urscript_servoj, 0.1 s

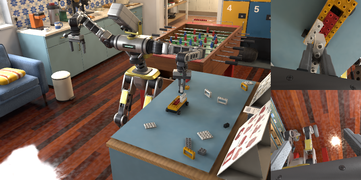R joints -19 134 39 103 -47 92 -144, 377 -273 1141, 0 0 -100, 0 -100 0, 110. L joints 106 102 -95 107 -90 102 22, 291 514 965, 0 1 -100, 30 -95 -1, 15. Torso joints 375. Base. Camera 1738 1110 1743, -75 -49 -45, -53 85 -5
servoj([-0.3343, 2.3325, 0.6886, 1.7896, -0.8288, 1.6060, -2.5151]) # right
rq_move(0) # right
servoj([1.8576, 1.7884, -1.6546, 1.8738, -1.5783, 1.7754, 0.3921]) # left
rq_move(221) # left
set_torso([0.375])
set_base([0.000, 0.000, 0.0000])

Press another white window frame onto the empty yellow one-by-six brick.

servoj([-0.3345, 2.3321, 0.6882, 1.7922, -0.8297, 1.6035, -2.5137]) # right
servoj([1.8628, 1.7620, -1.7106, 1.9272, -1.5706, 1.7205, 0.2305]) # left
rq_move(255) # left
set_torso([0.376])
